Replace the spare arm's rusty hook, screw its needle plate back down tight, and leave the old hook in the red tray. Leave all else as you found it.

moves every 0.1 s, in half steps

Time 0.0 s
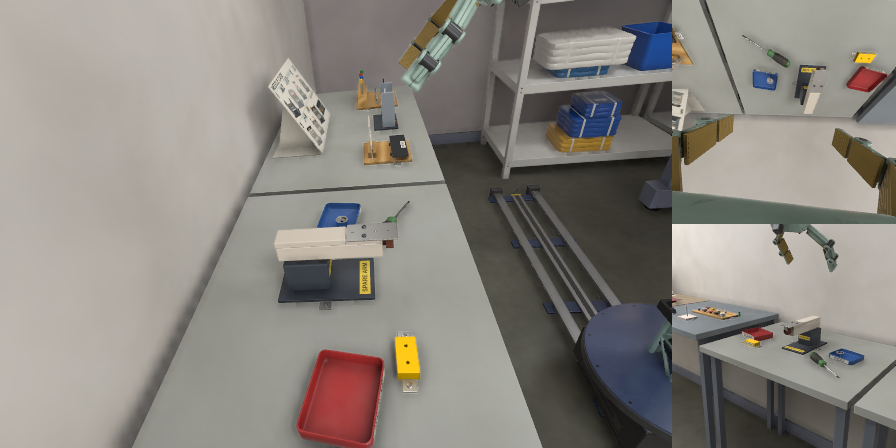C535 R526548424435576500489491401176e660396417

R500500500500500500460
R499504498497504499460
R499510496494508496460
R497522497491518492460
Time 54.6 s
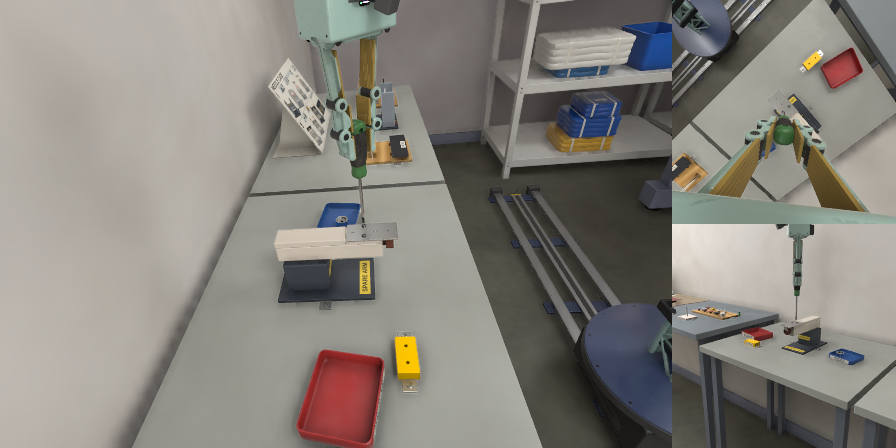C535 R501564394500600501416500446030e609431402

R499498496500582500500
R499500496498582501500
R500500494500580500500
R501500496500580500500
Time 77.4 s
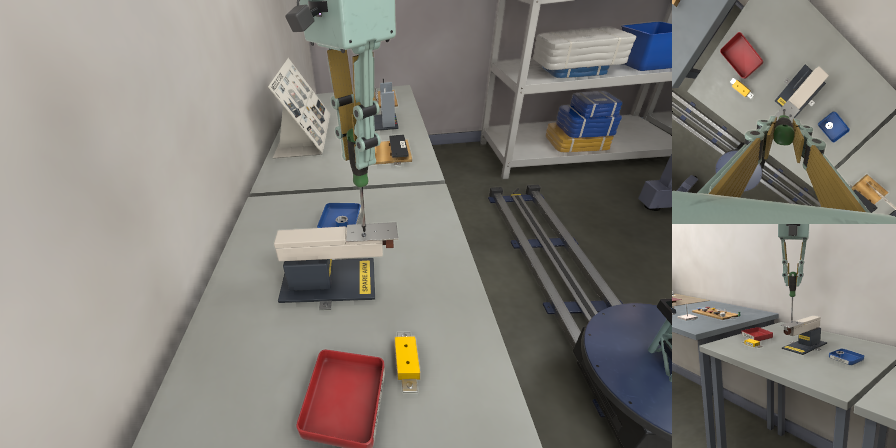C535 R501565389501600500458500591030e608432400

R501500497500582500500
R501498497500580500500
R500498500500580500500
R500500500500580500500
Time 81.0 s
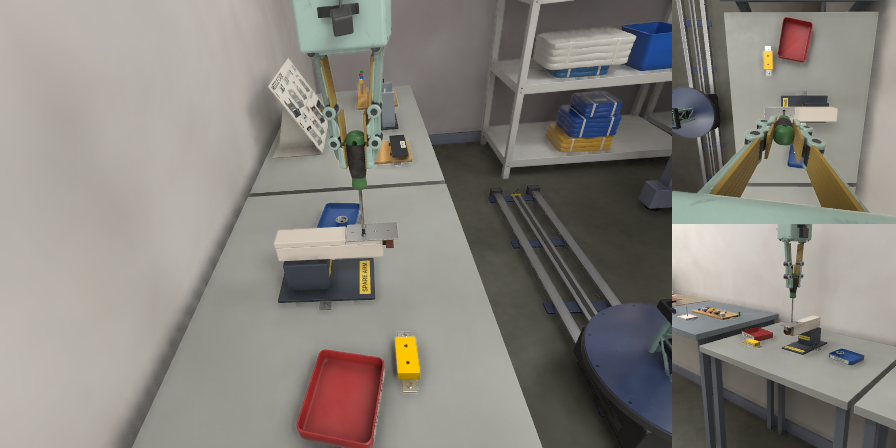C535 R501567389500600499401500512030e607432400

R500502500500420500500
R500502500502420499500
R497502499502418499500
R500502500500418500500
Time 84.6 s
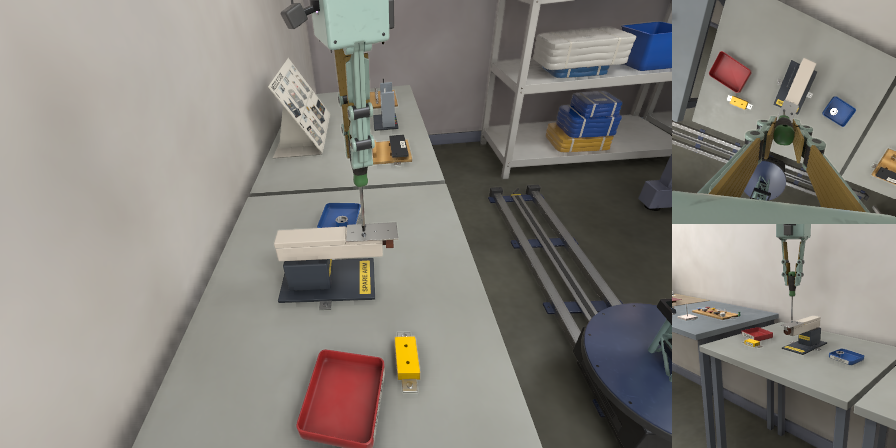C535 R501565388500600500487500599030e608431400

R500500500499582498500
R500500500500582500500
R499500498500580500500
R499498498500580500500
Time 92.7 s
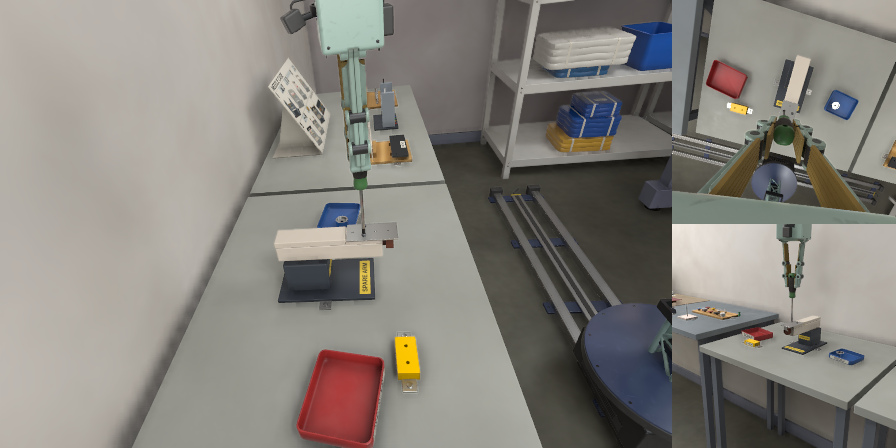C535 R501567389500600499485500599030e608432400

R500500500502420499500
R498500501501420497500
R500500500502420499500
R501500502500420500500
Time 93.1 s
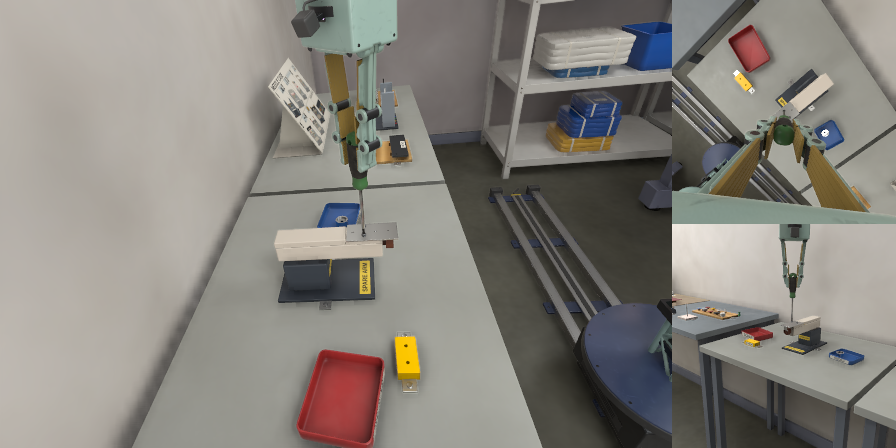C535 R501567389500600500432500573030e607432400

R501500502500420500500
R499500503499420498500
R498500501501420497500
R499500498502420499500
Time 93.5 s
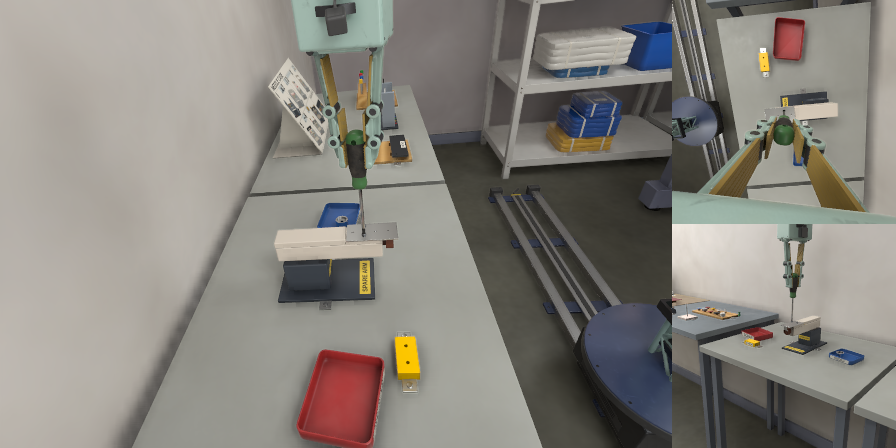C535 R501566389500600500402500522030e607432400

R501500497502420499500
R498502501499420498500
R498500501499420498500
R500500500499420498500
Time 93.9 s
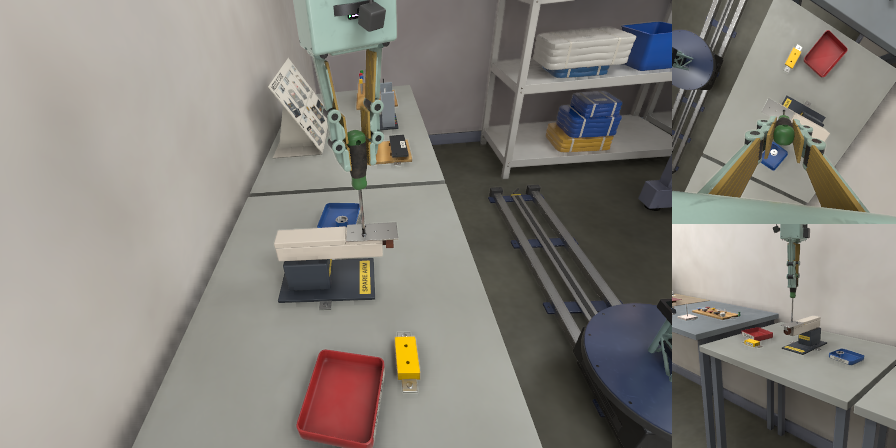C535 R500566389500600500407500462030e607432400

R499500498500422500500
R500500500500420500500
R500500500499420498500
R500500500499420498500
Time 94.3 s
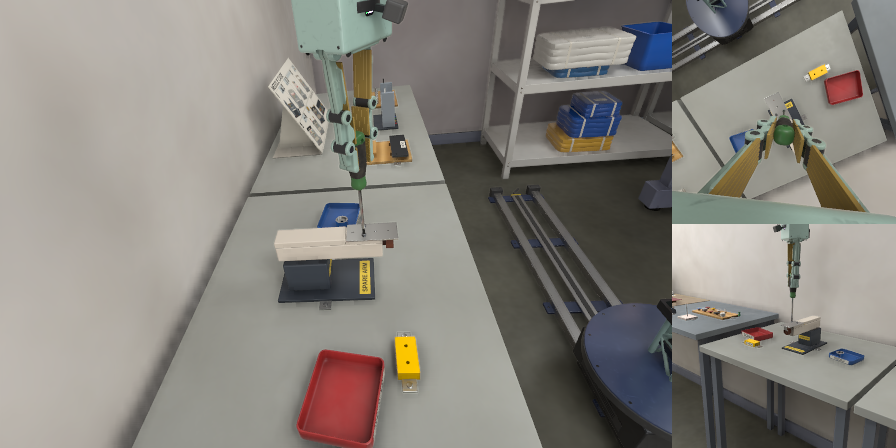C535 R500566389500600500445500416030e607432400

R499500498501420497500
R499502498500430500500
R500500500500460500500
hold
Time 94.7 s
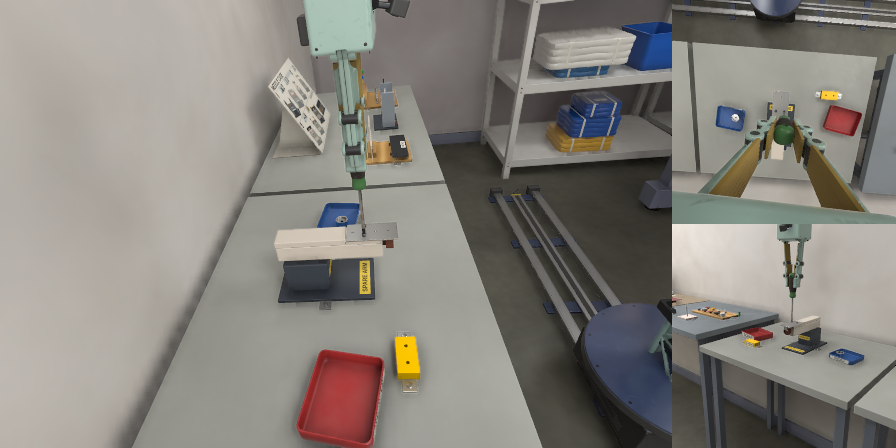C535 R500566389501600501489501401030e607433399

hold
R500492500
R502484499500506500500
R502486499500532500500
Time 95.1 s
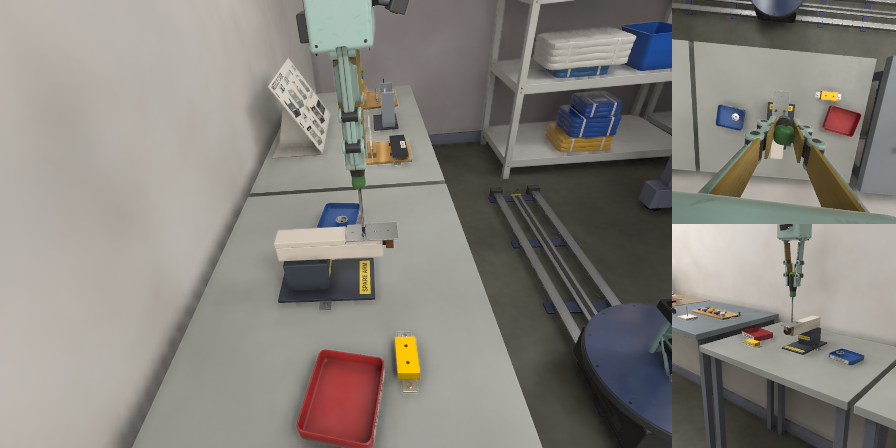C535 R500565389501600500488501401030e607432399

R501496502500562500500
R501502502500578500500
R501500502500580500500
R500498500501578502500
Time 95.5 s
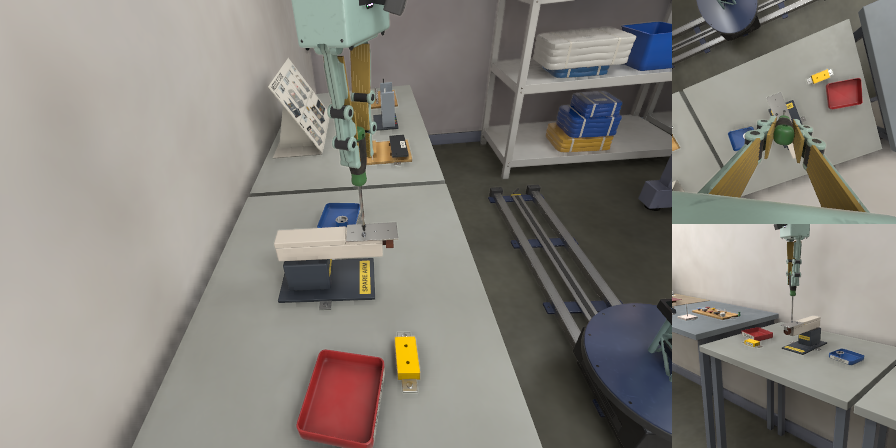C535 R501565389501600500440500420030e607432400

R500498500500580500500
R502498499500580500500
R500500500500580500500
R502500499500580500500
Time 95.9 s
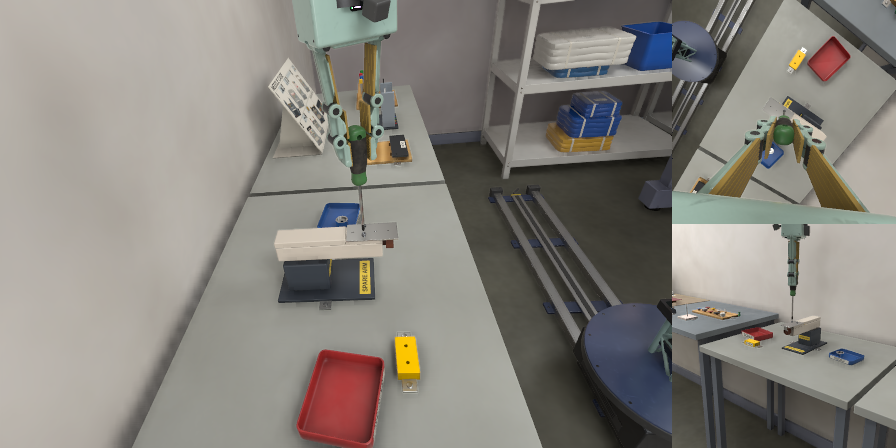C535 R501564389500600500405500468030e608432400

R502500499500578500500
R502500499500580500500
R500500500500580500500
R500500500500580500500
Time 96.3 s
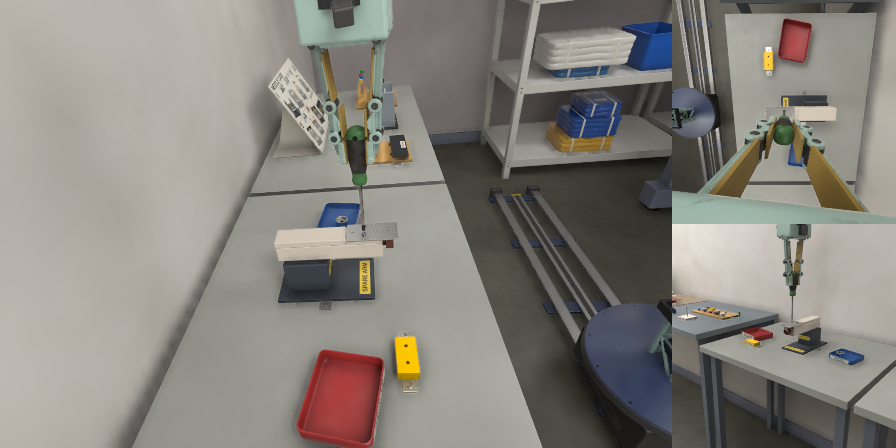C535 R501564389500600500404500527030e608431400

R502498499500580500500
R502498499500580500500
R502500499500580500500
R500500500500580500500
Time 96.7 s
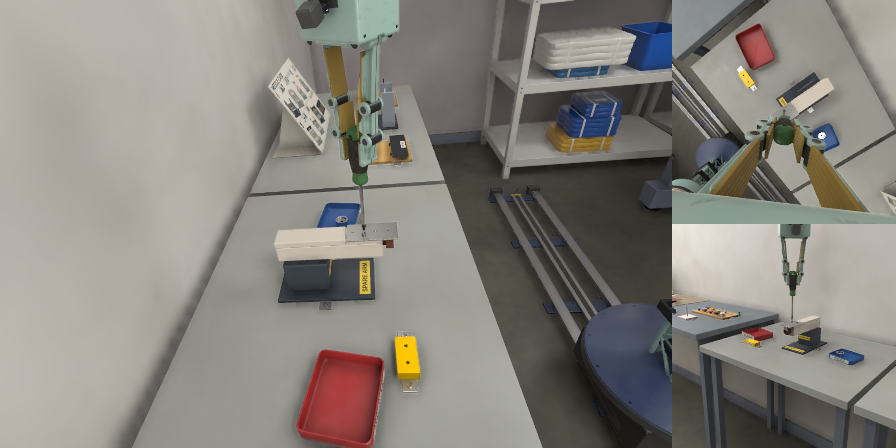C535 R501564389500600500437500577030e608431400

R499500498499578498500
R499500498499580498500
R500500500500580500500
R502498499500570500500
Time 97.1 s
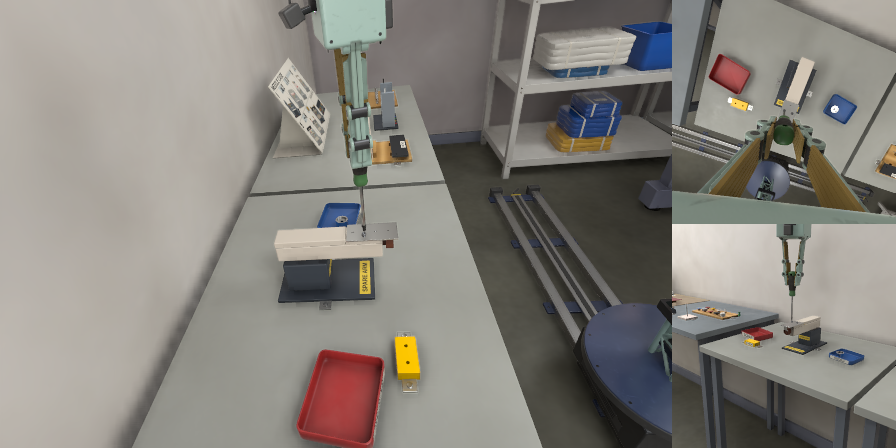C535 R501565388500600500491500600030e608431400

R500498500500540500500
hold
R500500500
R502498499500500500500
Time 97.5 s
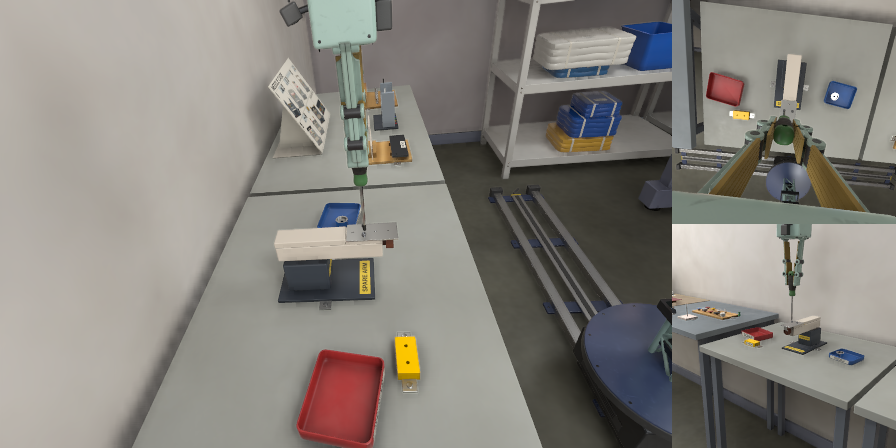C535 R501565388501600500509500600030e608431400

hold
hold
R500508500
R500514500500496500500
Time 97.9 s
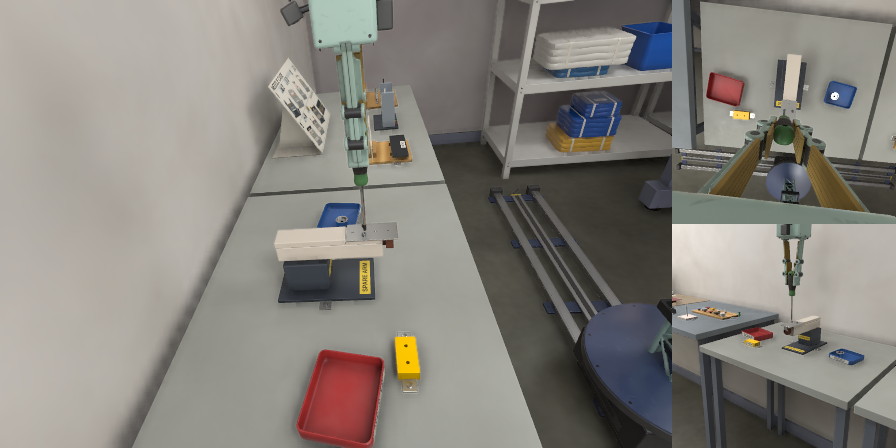C535 R501565388501600500509500600030e608431400

R498512501500468500500
R500506500500436500500
R498506501501422502500
R501504502499420503500
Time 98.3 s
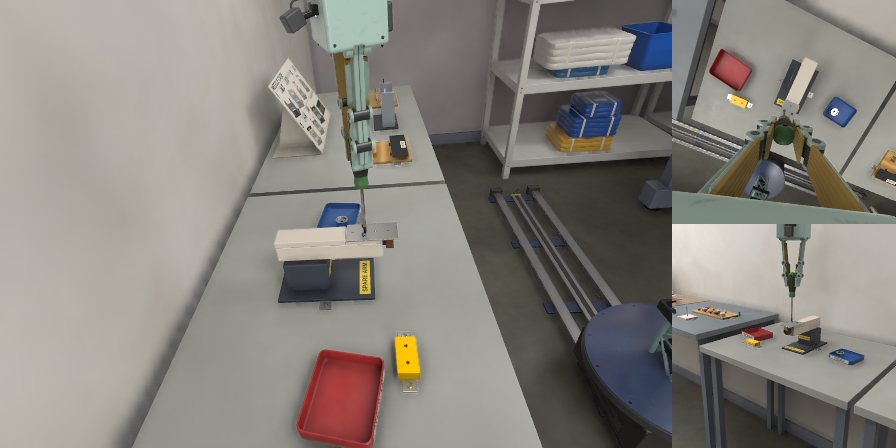C535 R501566388501600500478500598030e607432399

R499504503498418501500
R498504501500418500500
R498504501501420502500
R500504500501420502500
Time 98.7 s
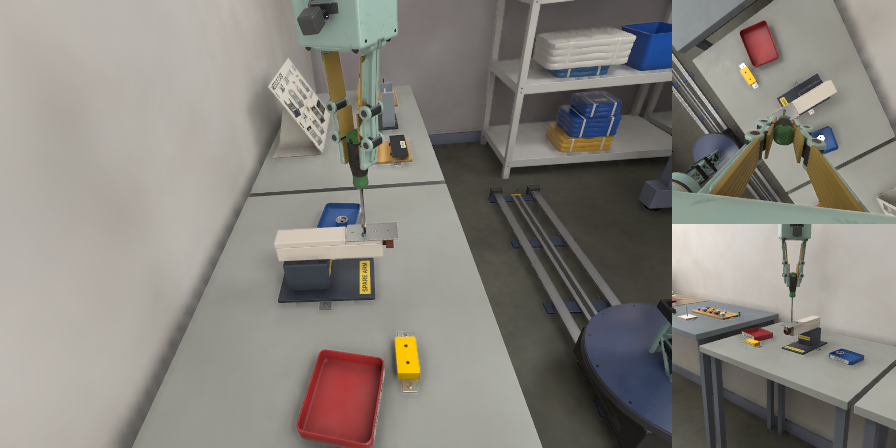C535 R501566389501600500422501562030e607432400

R498504501501418502500
R500500500500420500500
R499500503502420499500
R500500500500420500500
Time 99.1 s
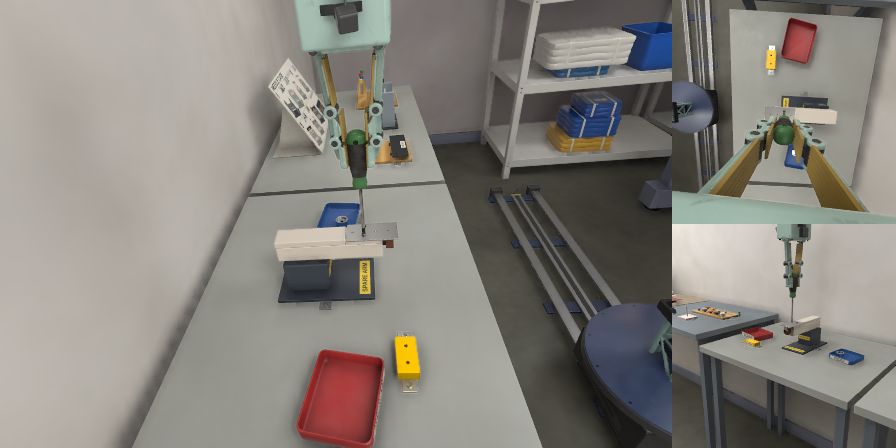C535 R501566389500600500401500514030e607432400

R498500501500420500500
R500500500500420500500
R499500498500420500500
R499500498500420500500
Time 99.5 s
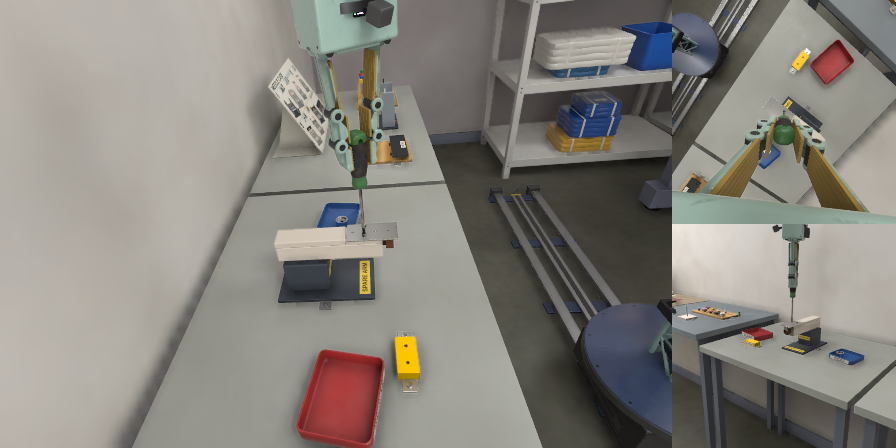C535 R501566389500600500414500448030e607432400

R497500499500420500500
R498500501500420500500
R500500500500420500500
R500500500500420500500
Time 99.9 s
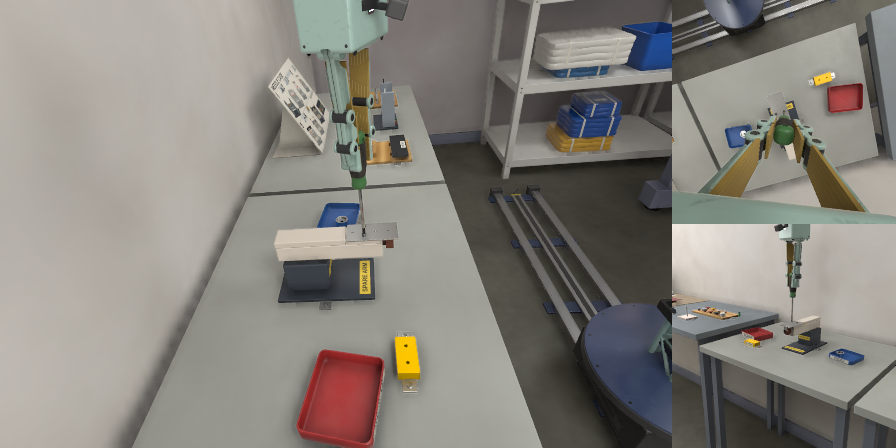C535 R500566389501600500459500409030e607432400

R499500498500430500500
R499500498500460500500
R500500500
hold
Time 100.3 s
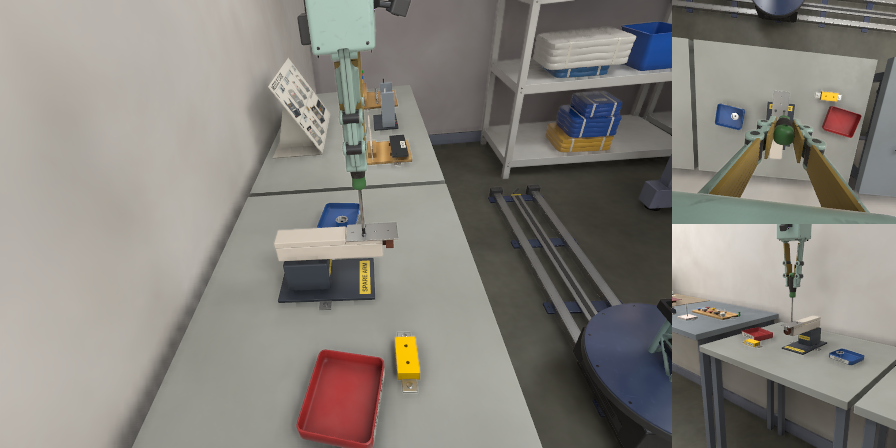C535 R500566388500600500491501400030e607432399

hold
R500492500
R500484500500506500500
R500486500500534500500
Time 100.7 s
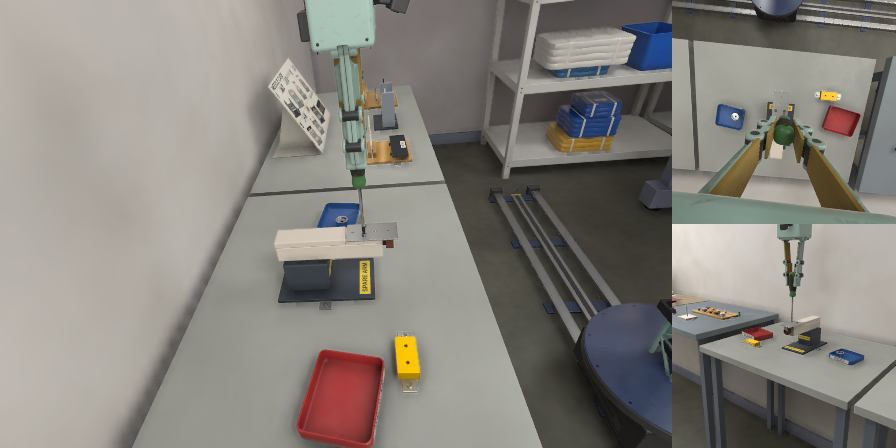C535 R500565389500600500489500401030e607432400

R500496500500564500500
R500502500500578500500
R503500501500580500500
R503498501500580500500
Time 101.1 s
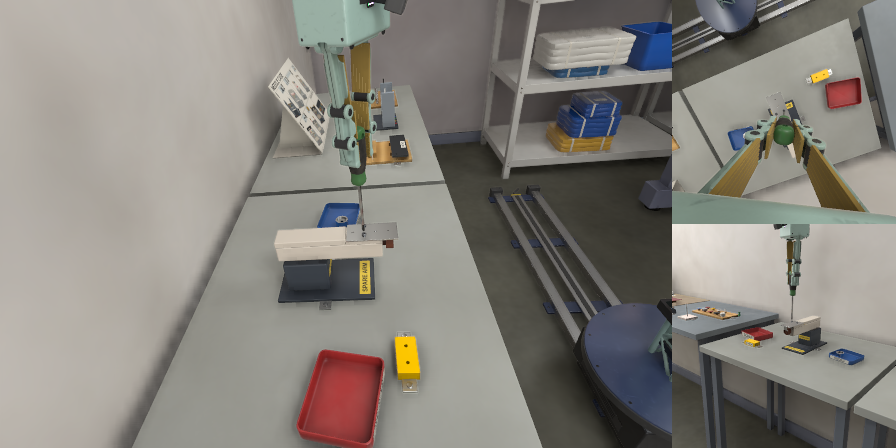C535 R501564389500600500440500420030e608432400

R500498500500580500500
R500500500500582500500
R500500500500582500500
R502500499500580500500
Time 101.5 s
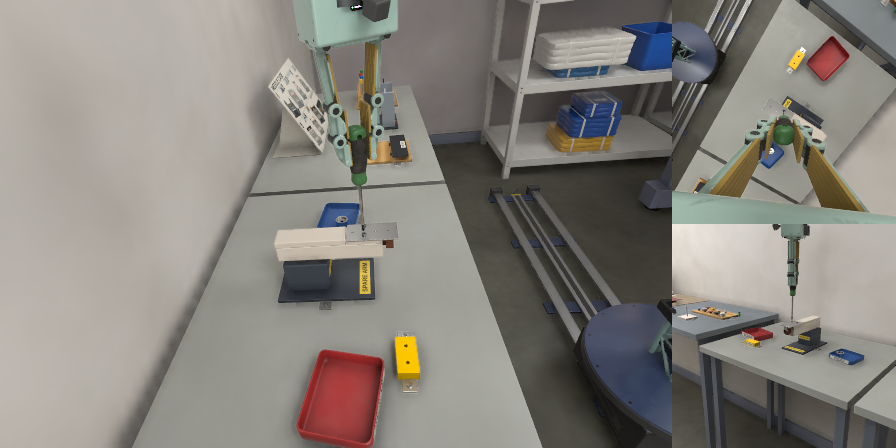C535 R501564389500600500405500469030e608431400

R502498499500580500500
R500500500500582500500
R500500500500582500500
R500500500499580498500
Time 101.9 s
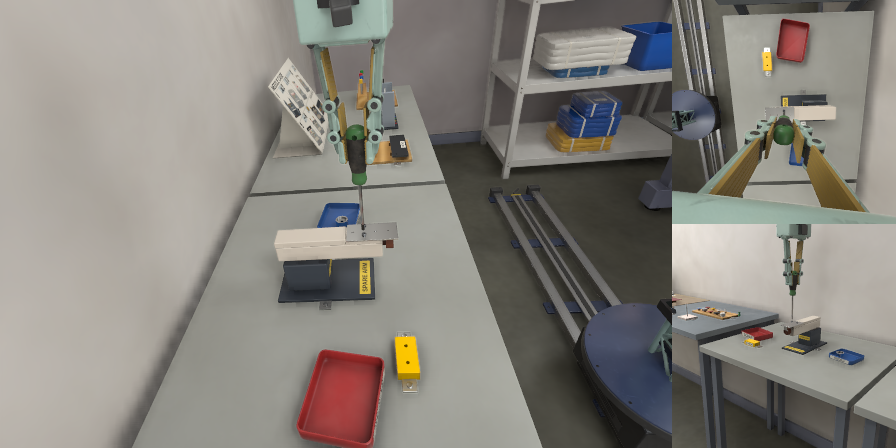C535 R501564389500600500405500530030e608431400

R502498499500580500500
R502500499500580500500
R502500499500582500500
R500500500500582500500
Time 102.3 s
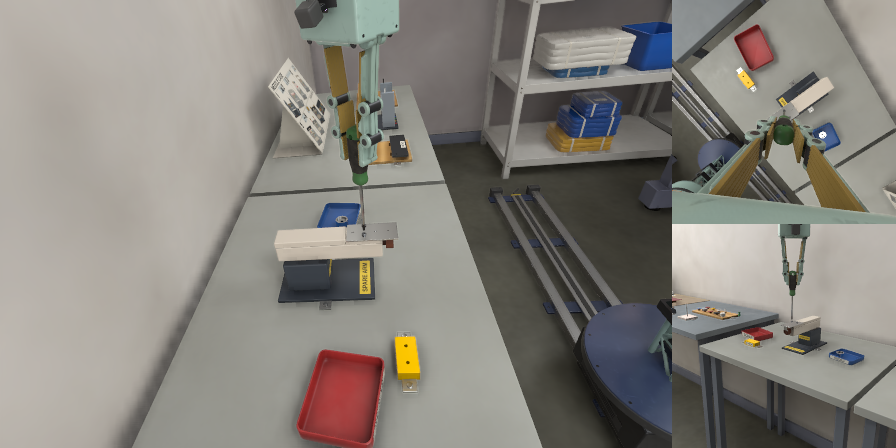C535 R501564389500600500439500579030e608431400

R499500498499582498500
R499498498500580500500
R500500500500580500500
R502498499500582500500
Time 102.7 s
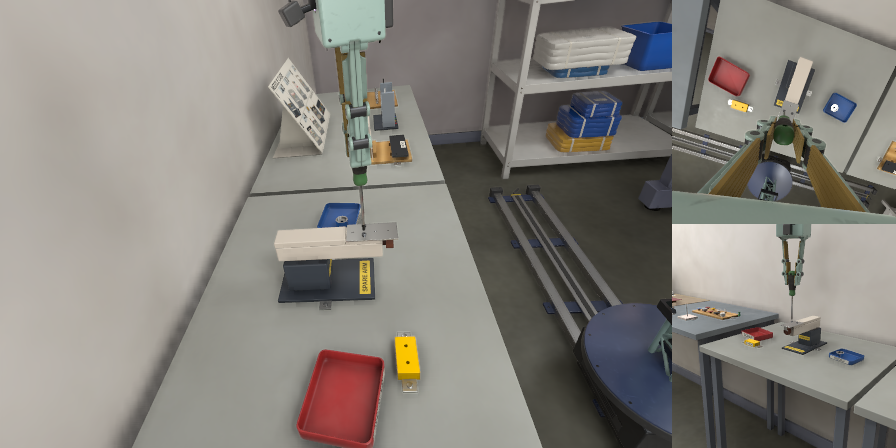C535 R501564388500600500495500600030e608431400

R500500500500582500500
R499500498500580500500
R499500498500580500500
R500498500500582500500
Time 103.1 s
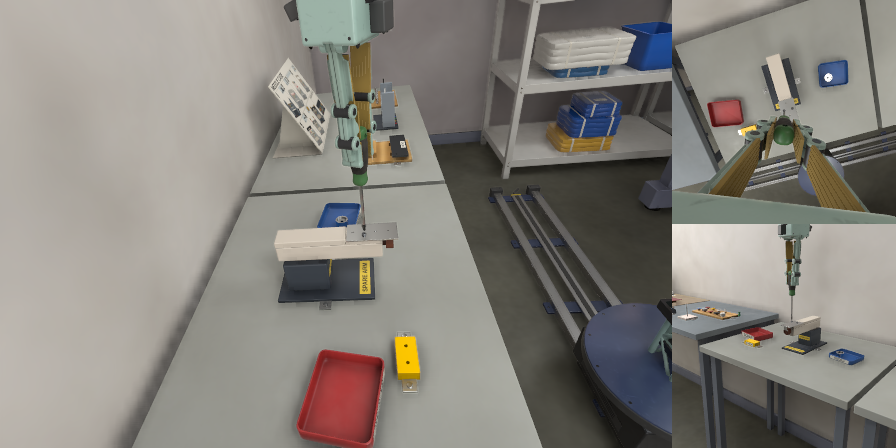C535 R501564388500600500553500585030e608431399

R498500501500582500500
R498500501500582500500
R500500500500582500500
R500498500500580500500
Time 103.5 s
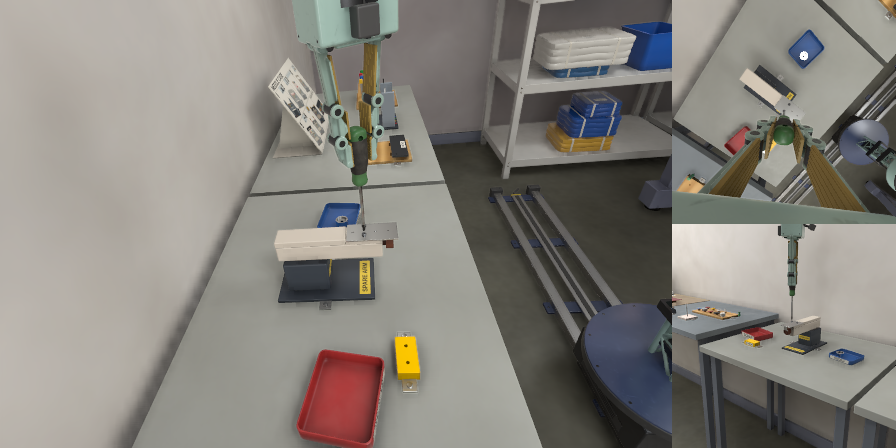C535 R501564388500600500592500538030e608431399

R500498500500580500500
R497500499500572500500
R500500500500540500500
R500498500500512500500
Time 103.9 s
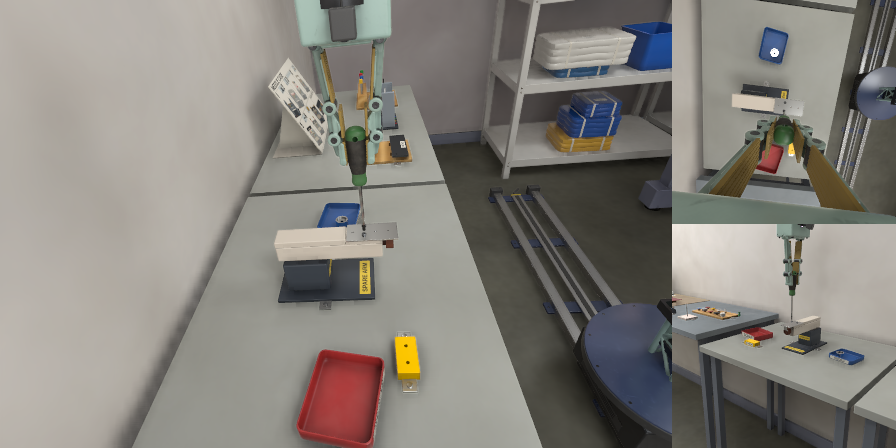C535 R501564388500600500600500491030e608431399

hold
hold
R500508500
R500516500500496500500
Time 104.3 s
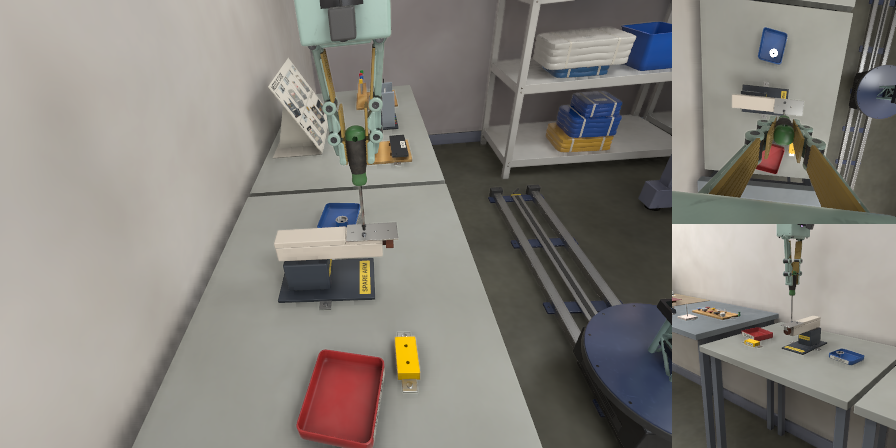C535 R501564388500600500600500491030e608432399

R500512500500468500500
R502502499500436500500
R502502499499420498500
R500500500499420498500
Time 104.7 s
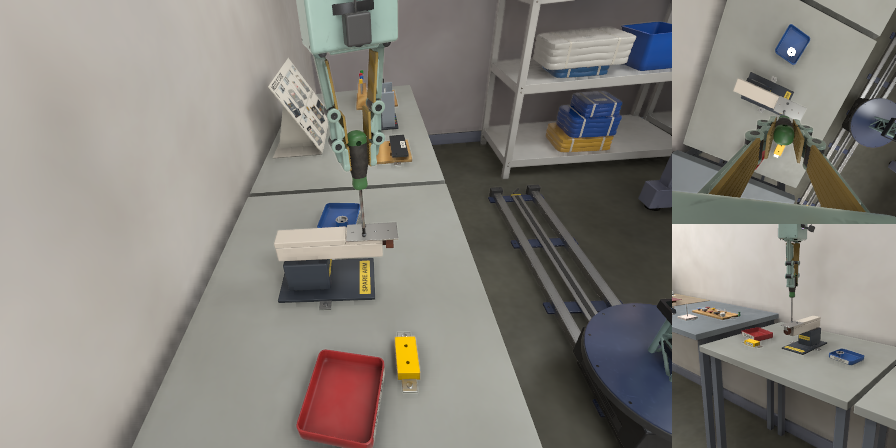C535 R501566388500600500597500523030e607432399

R503500501499420498500
R503500501500420500500
R503498501500418500500
R500498500501418497500
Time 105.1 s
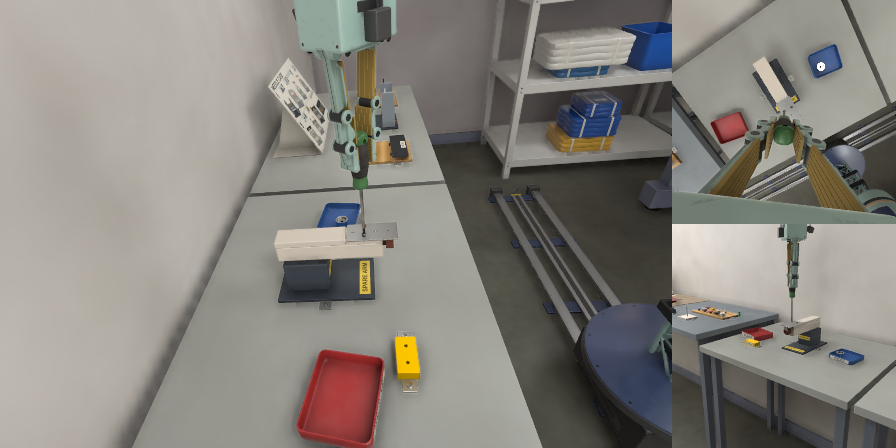C535 R501566388499600500561501579030e608431399

R500500500501420497500
R500500500499420498500
R503500501500420500500
R503500501500420500500
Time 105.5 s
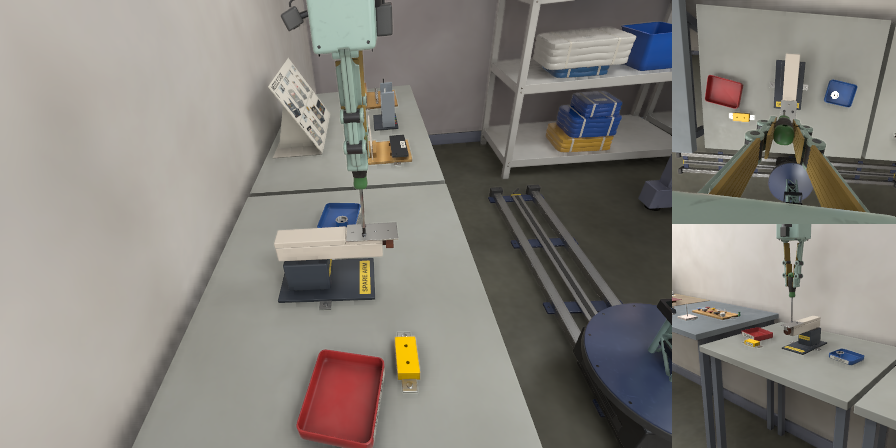C535 R501566388500600500505500600030e608432399

R501500502500420500500
R501498502501418497500
R500498500501420497500
R500500500502420499500
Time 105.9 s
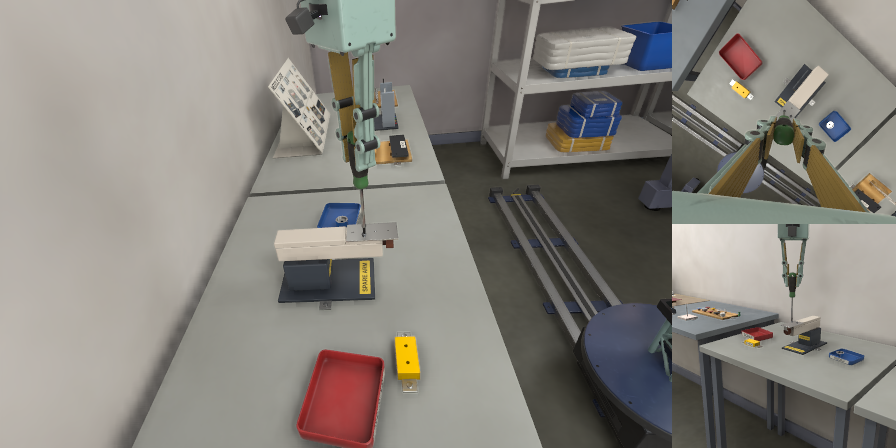C535 R501566389500600500453500588030e608432400

R501500502500418500500
R499500503500418500500
R498500501500420500500
R500500500500420500500
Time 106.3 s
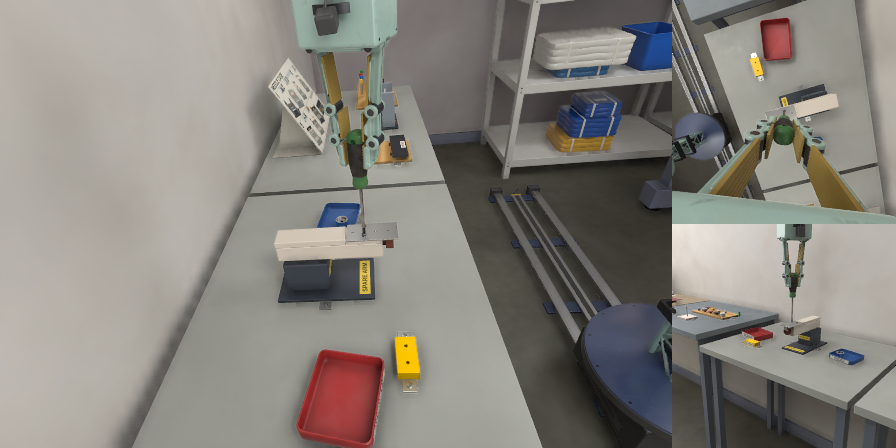C535 R501566389500600500408500539030e607432400

R500500500500418500500
R498498501500420500500
R498498501500420500500
R500500500500418500500
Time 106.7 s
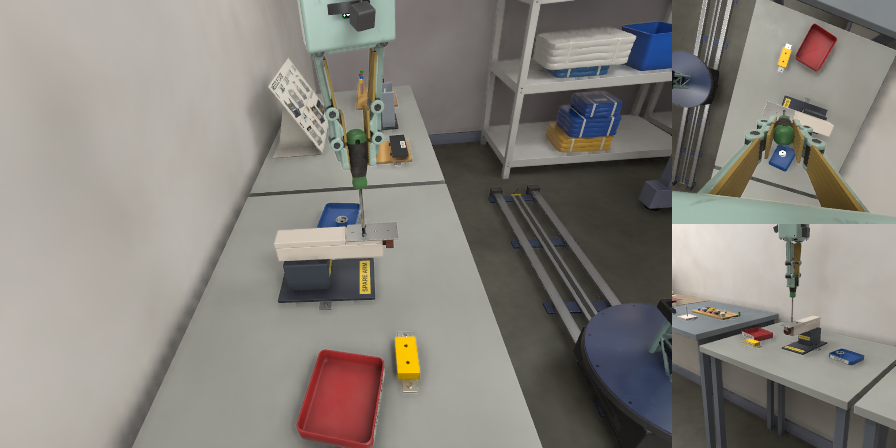C535 R501566389500600500402500479030e607432400

R500500500500418500500
R499498498500420500500
R497498499500418500500
R498500501500418500500
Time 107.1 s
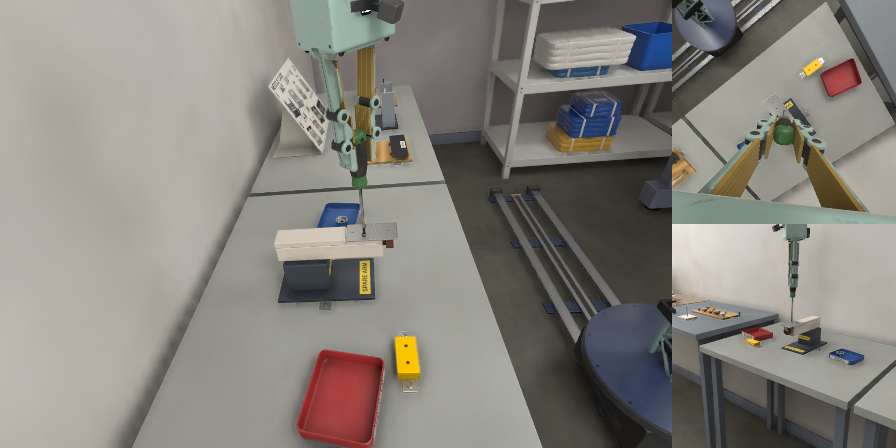C535 R501566389500600500427500432030e607432400

R500500500500420500500
R500498500498420501500
R499498498500428500500
R500500500500458500500
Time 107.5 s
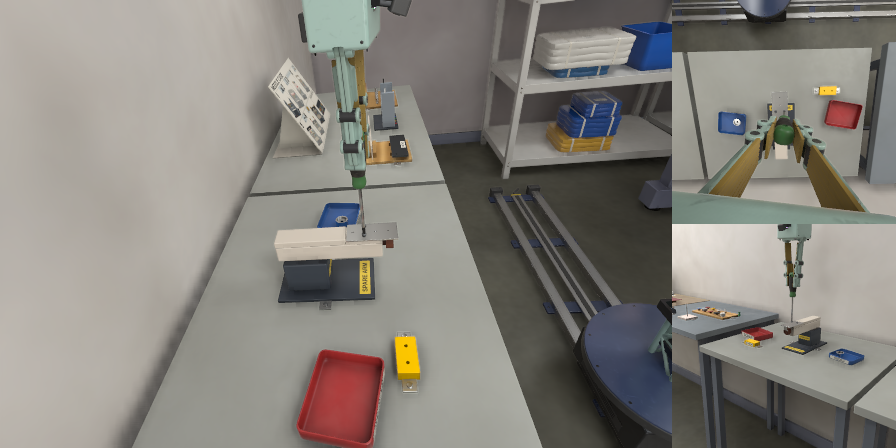C535 R500566389500600500484500401030e607432400

hold
hold
R500498500
R500498500
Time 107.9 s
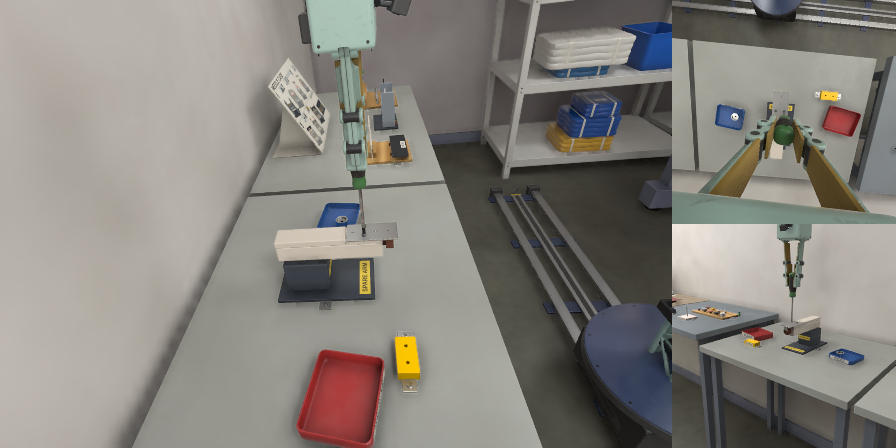C535 R501566389500600500490500401030e607432400

R500490500
R500484500500508500500
R500488500500538500500
R500496500500568500500
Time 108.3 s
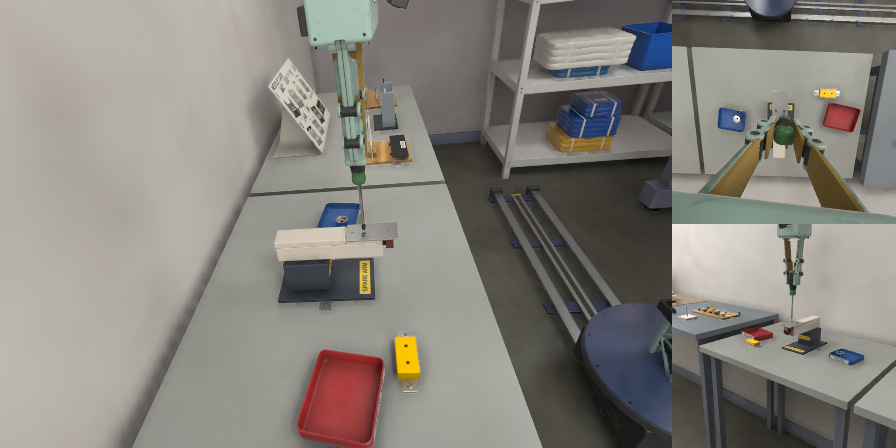C535 R501564389500600500484500401030e608431400

R501500502500580500500
R503500501500580500500
R500500500500578500500
R500500500500578500500
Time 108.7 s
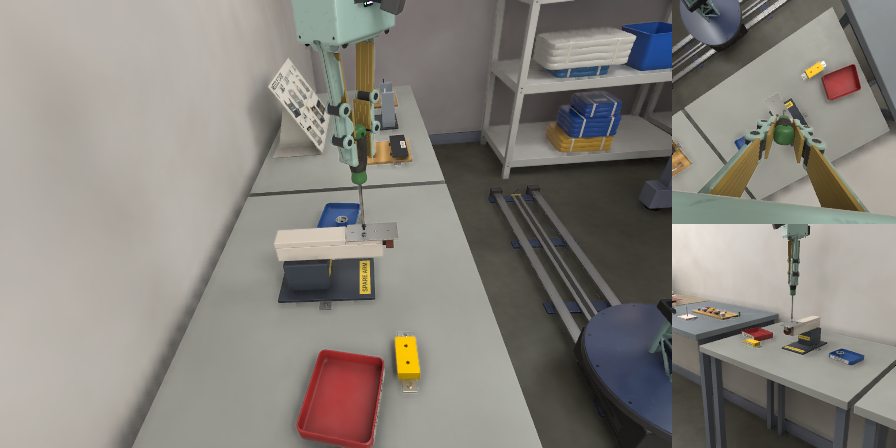C535 R501564389500600500432500427030e608431400

R500500500500580500500
R502500499500580500500
R502498499500580500500
R502498499500580500500
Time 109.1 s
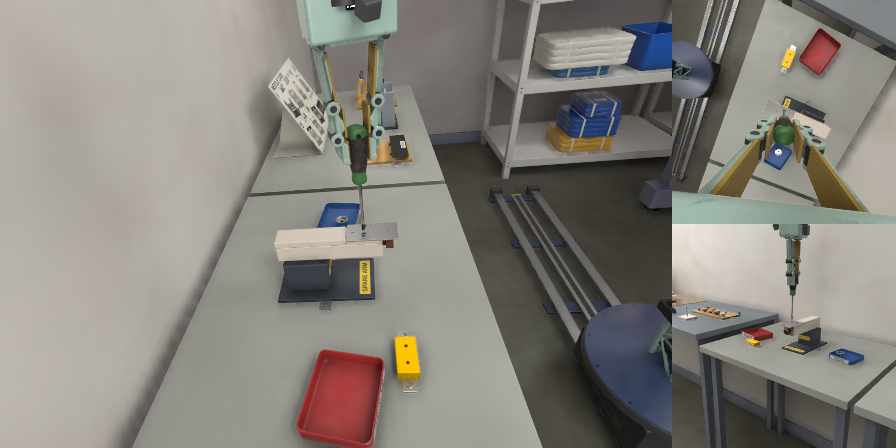C535 R501564389500600500401500486030e608431400

R500500500500580500500
R500500500499580498500
R500500500499580498500
R500500500500580500500
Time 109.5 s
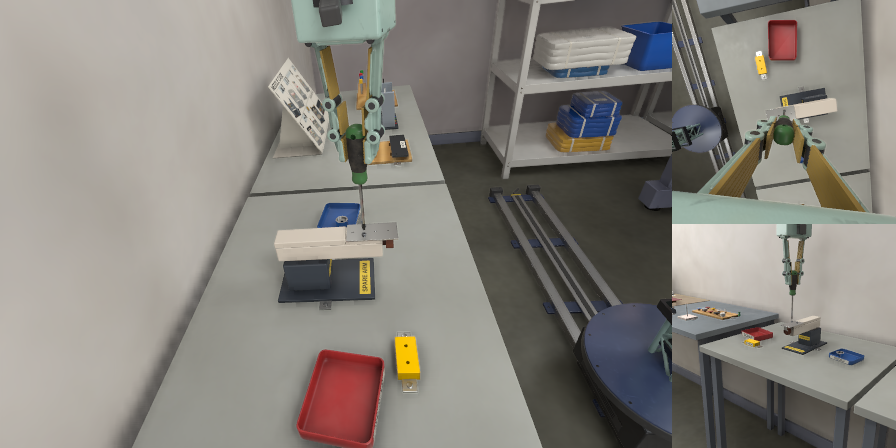C535 R501564389500600500407500537030e608431400

R502500499500580500500
R502498499500580500500
R500498500500580500500
R499500498500580500500
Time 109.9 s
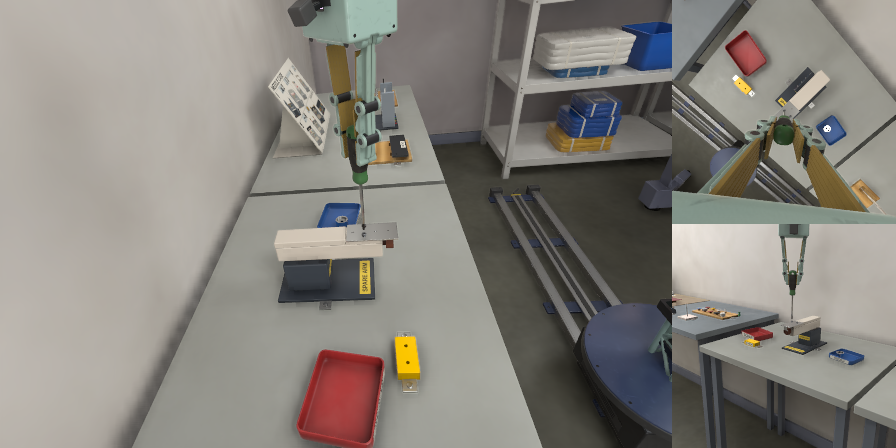C535 R501564389500600500451500587030e608431400

R499500498500580500500
R500500500502580499500
R500498500500564500500
R500500500500534500500
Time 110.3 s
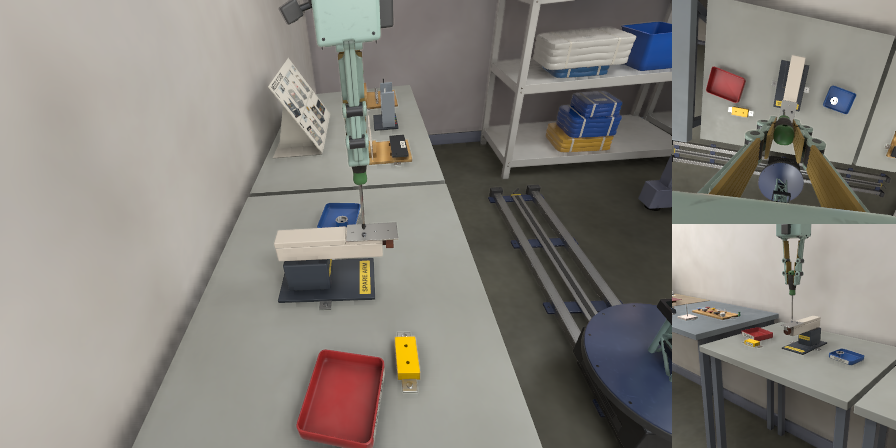C535 R501564388500600500505500600030e608431400

hold
hold
R500508500
R500514500500494500500
